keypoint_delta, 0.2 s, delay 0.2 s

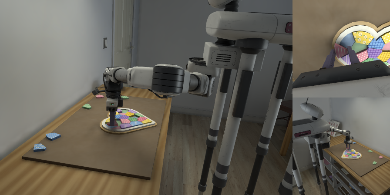R -127 448 915, 0 100 0, -4 0 100, 39. Base. Camera 1332, 2 33 94, 100 -7 0

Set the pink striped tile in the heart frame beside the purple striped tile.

R513508510497501506504501494 B500500500
